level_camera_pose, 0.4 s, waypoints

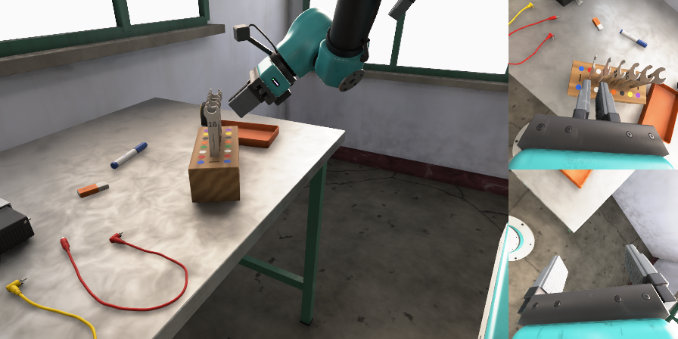R 337 47 992, -51 85 13, -40 -36 84, 94. L -34 204 650, -77 64 -3, -4 0 100, 13. Camera 393, -1 47 88, 100 2 0
R584512498449585513460464584094 L492551413423564497496500600013

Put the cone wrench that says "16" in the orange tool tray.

L481560411423564496495500600013
